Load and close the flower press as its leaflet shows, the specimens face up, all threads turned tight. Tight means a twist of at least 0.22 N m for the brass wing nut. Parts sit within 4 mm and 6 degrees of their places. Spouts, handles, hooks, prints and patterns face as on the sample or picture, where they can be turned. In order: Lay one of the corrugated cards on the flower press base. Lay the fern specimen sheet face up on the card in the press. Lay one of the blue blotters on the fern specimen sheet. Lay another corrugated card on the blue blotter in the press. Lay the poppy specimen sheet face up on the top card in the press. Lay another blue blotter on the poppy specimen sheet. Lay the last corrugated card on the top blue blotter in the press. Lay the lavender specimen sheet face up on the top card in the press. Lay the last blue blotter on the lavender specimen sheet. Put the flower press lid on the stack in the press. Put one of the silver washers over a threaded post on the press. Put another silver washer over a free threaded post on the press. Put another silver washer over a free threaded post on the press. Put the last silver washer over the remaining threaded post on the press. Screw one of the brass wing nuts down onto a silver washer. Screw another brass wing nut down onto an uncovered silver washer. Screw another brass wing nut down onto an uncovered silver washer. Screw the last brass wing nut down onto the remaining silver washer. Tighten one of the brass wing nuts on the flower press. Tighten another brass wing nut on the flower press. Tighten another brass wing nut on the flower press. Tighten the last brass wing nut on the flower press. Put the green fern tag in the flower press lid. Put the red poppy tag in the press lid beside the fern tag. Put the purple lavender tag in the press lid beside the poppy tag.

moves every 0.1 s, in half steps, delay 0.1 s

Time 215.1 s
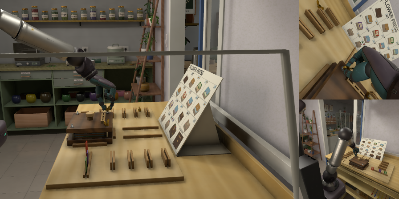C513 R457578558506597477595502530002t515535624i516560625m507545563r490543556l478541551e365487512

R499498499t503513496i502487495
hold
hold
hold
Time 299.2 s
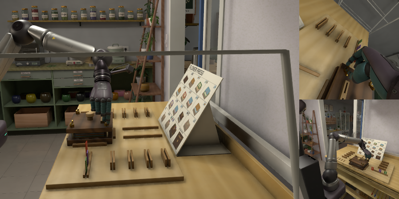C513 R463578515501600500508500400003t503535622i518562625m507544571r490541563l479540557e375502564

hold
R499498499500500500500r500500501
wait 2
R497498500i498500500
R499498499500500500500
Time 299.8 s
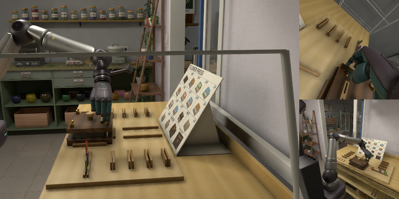C513 R463578515501600500509500400003t502534622i517562625m507544572r490541564l479540558e375502564

hold
hold
hold
R499498499500500500500
hold
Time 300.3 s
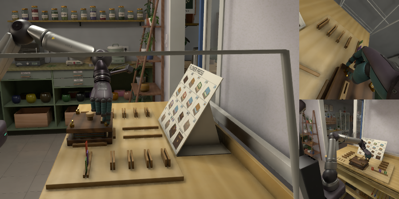C513 R463578515501600500510500401003t502534622i517561625m507544572r490541564l479540558e375502564

hold
hold
hold
R496498501500494500500t512498502m500500501
R493496501500476500500t512497502i499502500r500499501l500500501
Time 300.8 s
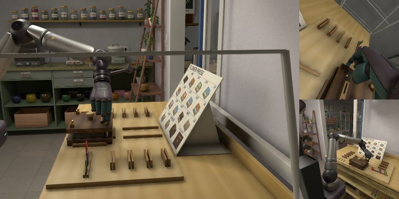C513 R463578515501600500512500401004t502534622i517561625m507544572r490541564l479540558e374501564

R493492501501446501500t511496502i498503500m500500502
R493488501500416503500t511495502r500500502l500500501
R494480500499392501500t511495502i498503500l500500501
R496474498500382500500t511497502
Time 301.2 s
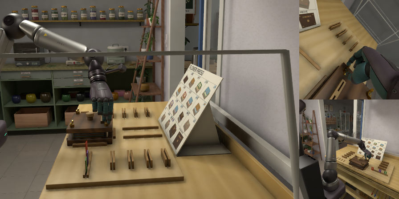C513 R462577515499600500550501413010t511529624i515565626m507544574r490540566l478540559e366493556

R497476500500384500500t509498501i499501500
R497482500500390497500t503500500
R497486500500396497500t498501500
R497488497500402497500t496501500
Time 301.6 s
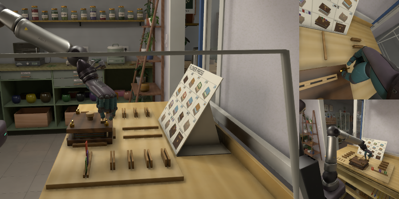C513 R462575516498600500592502460011t518528625i515565626m507544574r490541566l478540559e358484537

R497490497500408497500i500499500
R499494499500408497500
R499496499500406497500
R499496499501400499500
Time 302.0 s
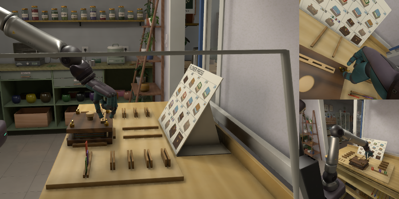C513 R462574515499600499599501512010t515529625i515565626m507544574r490541566l478540559e357483523

R500498500504390499500
R500498500504380499500
R500498500504374499500
R497498500504370499500
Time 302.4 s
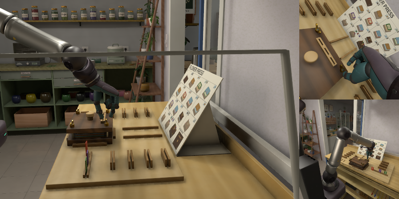C513 R462574515500600498573502569010t515529625i515564626m507544574r490541566l478540559e366487511

R497498500503368500500e593562441
R496500498504368502500
R496500498503368503500
R496502498501370501500
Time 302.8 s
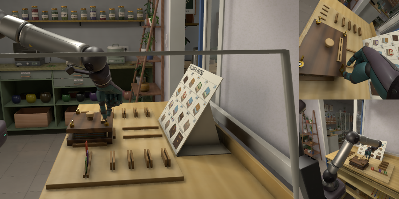C513 R462573516501600499507501600010t515529625i515564626m507544574r490541566l478540559e380497503

R496502498500374503500
R496502498500380503500
R496500498500402503500
R496500501500426503500
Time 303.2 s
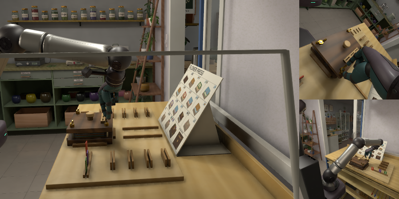C513 R462574515501600500443501582010t515529625i515564626m507544574r490541566l478540559e394509502

R496500501500456503500
hold
hold
hold
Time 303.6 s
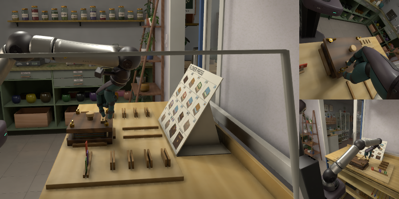C513 R462574516500600500429500570010t515529625i515564626m507544574r490541566l478540559e397513503

hold
Rt500502500i500499500
R497502500i500498500
R496508498500502500500
R496512498500504500500
R496514498
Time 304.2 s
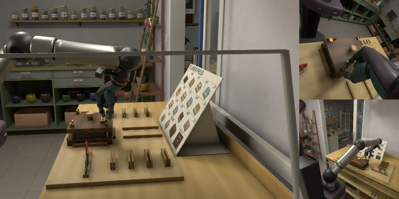C513 R462575516500600500429500570007t515530625i515563626m507544574r490541566l478540559e397513503

R496514498500504500500
R497514500500504500500
R497512500500506500500
R497508500500508500500
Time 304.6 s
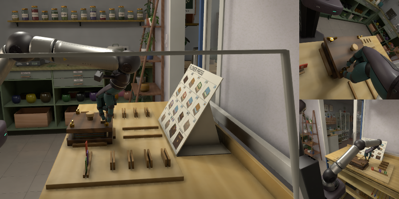C513 R462577515500600500431500572007t515530625i515563626m507544574r490541566l478540559e397513503

R497504500500514500500
R497502500500526500500
R497500500500538500500t501501499
R497500500499546499500
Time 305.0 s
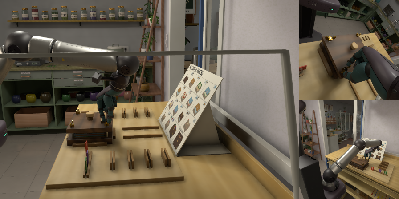C513 R462578515500600500438500578008t514530625i515563626m507544574r490541566l478540559e395511502

R497498500499550499500
R499498501500550500500t503502500
R500498500501552499500t505503500
R500500500501552499500t507503500e467468503
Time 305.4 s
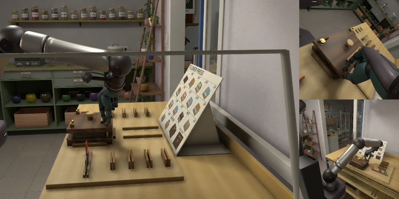C513 R461578515500600500461500592009t510529624i516563626m507544574r490541566l478540559e390506500

R503500500500550497500t510504500
R503498500499542499500t513504500
R503498500499534499500t516505500i497500499
R500500500500496500500t519505500
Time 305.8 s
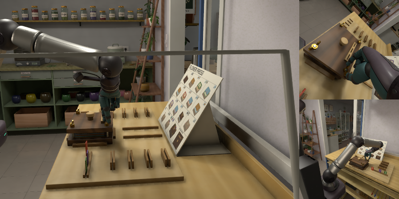C513 R461578516499600500485500599008t504529623i518562626m507544574r490541566l478540559e386502501

Rt522505500i496500499
Rt524505500
Rt526506499i496500499
Rt527506499i495499500
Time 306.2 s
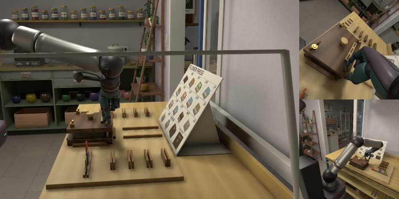C513 R461578515499600500480500598009t505529624i517563625m507544574r490541566l478540559e387503501

R497498500500500500500t519507499i496499499
Rt513512498i499493498m500500499r500500498l501500499
Rt512518496i501486495m500500497r500500497l501500497
Rt511520495i501483494
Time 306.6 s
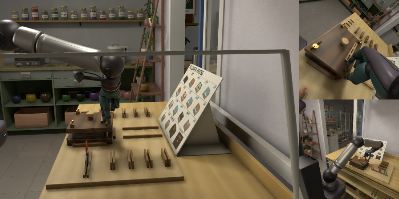C513 R461578515498600499478500598008t505530623i517563625m507544573r490541565l479540559e388504501

Ri501484494m500500497r500500498
R500498500500494497500t511513497i501489496m500500499
R503498500502478496500t509499501i499500500m500500502r500500501l500500502
R504496502502450496500t508489503i498511503r500500502
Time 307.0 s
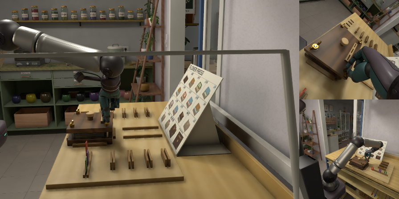C513 R461578516499600499477500597000t508541621i518552622m507544570r490540563l479540556e388504501

R504490502502426496500t507487503i497513503
R503480511501420499500t508485504i497515504m500500502r500500502l500500502
R501468527501428499500t507484504i496516504
R496466562500452500500t505488502i497512502
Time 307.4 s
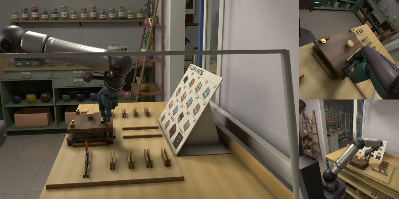C513 R462576516501600500443500582008t515530624i515564625m507544573r490540565l479540559e395510503

R491464600t500499500i500501500
R486472633500492500500t498504499i501496499
R484484654500502500500
R484500654
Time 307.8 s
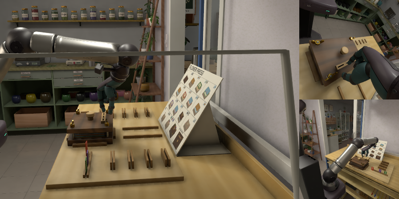C513 R461571533501600500431500572013t516527624i515567625m507544574r490540566l479540560e395508511

R484510643500506500500t499501500
R488514611i500499500
R490512579
R495510544
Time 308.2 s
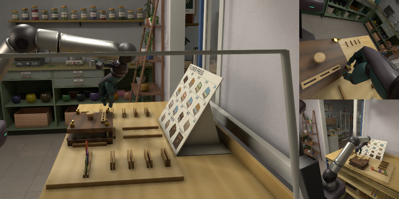C513 R458573555501600500433500574011t515528624i515565625m507544574r490540566l479540560e395507518

R495504518501502501500
R497502506
hold
hold
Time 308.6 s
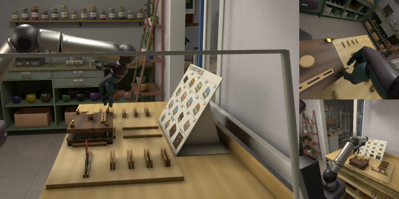C513 R458574559500600500433500575011t515528624i515565625m507544574r490540566l479540560e395507518

Rt500502500i500498500
R499502499t501507498i501493498l500500499
R497506497501502499500t500502500i500498500l500499500
R497512497500504497500t501510497i501491497m500500499r500500499l500500499
R497512497t499498501i499502501m499500500r499500500l501500500
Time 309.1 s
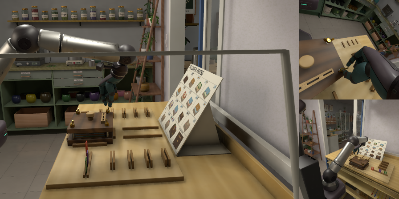C513 R458575559500600501434500575005t516532624i516561625m507544574r490540566l479539559e395507518

R497514497500504500500t500506498i501494498m500500499r500500499l500500499
R499514499500504500500t499495502i499505502m500500501r500500501l500500501
R499514499500510500500
R499510499500540500500e476476498
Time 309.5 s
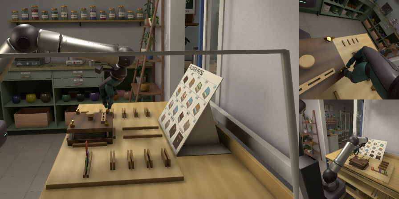C513 R458577559501600501436500577002t515534624i516559625m507544574r490540566l479539559e395507518

R499504499500578500500
R496500498500606500500
R497498497500622500500
R499498499501626499500
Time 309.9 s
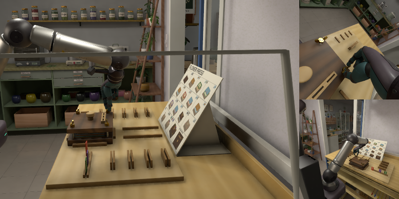C513 R458578559500600500473500596007t513530625i516562626m506544574r490540566l479539560e385498517

R500498497501628499500t503501500
R500498497500628497500t505501500
R500498497499628499500i499501500
R499498496500622497500t507502499
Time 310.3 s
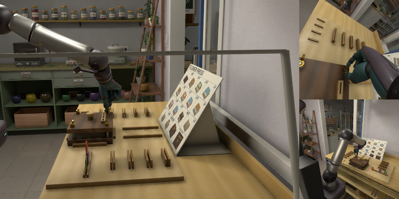C513 R458578559500600499543501590008t510530625i516563626m506544574r490540566l479539560e369488521

R499498496500612497500t509502499
R497498497500602497500
R499498499500596497500t511501500
R499498499500590497500i499499499
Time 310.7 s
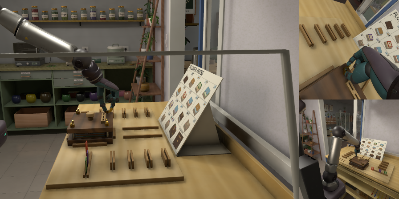C513 R458578558499600499588501548007t510531623i516564626m506544574r490540566l479539560e358484530

R500496500500580497500t512501500
R500496500499558499500t511500500
R499494501499538499500t506506499i500492498m500500499r500500499l500500499
R497496500499526499500t506515496i502484495m500500497r500500497l500500497
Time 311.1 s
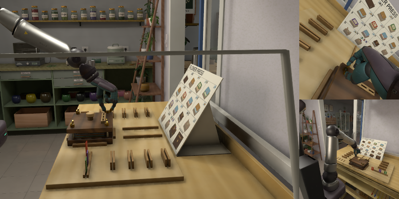C513 R458578558500600500600500509008t510530623i516564625m506544574r490540566l479539560e354484540

R499496499497522500500t508525491i504475490l501500497
R499496499499520501500t510525491i504475489m500500497r500500497
R499496499499518501500t507515495i500481492m500500497r500500497l501501498
R499498499499516501500t503486505i496513504m500500503r500500502l500500502
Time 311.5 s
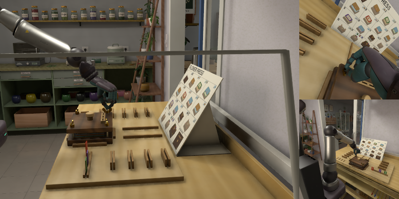C513 R458578559500600500600500497000t511544619i518550621m507544571r490540563l479539557e353484544

R499498496497516500500i498513504m500499504r500500502l500500502
R500498494497512500500i498512504r500500503
Rt503489503i497512503m500500501r500500502l500500501
Rt503488503i497513504
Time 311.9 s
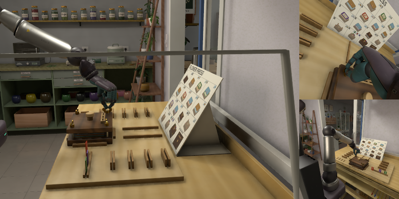C513 R458577559500600500599500489000t514539622i517554623m507543574r490540565l479540558e353485547

Rt502488503i497514504
Rt501487503i497516504
R497500497500500500500t501486503i497517503
R497500497t501485503i496518503
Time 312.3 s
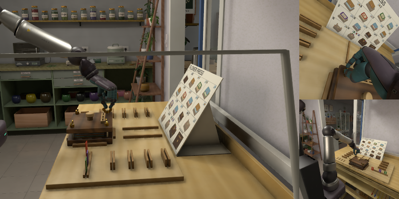C513 R458577560501600500599499488000t515536623i516556624m507543574r490540566l479539559e352485547

Rt501484503i496519503
Rt499492501
Rt498498500i499500500
R499500499500494500500i501493499
